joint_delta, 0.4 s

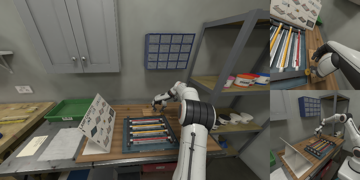R joints 24 33 74 13 87 -120, 684 -129 113, -1 0 -100, 51 86 0, 28, tips 22 45 175, 34 94 178, 9 94 178, -14 57 94, -30 56 84. Torso joints 435. Base. Head -5 28. Camera 34 148 680, 88 -7 -46, -8 -100 0

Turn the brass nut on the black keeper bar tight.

R528473543502502464507t499492501i500500500m500500500r500500500l500500500 B500500500
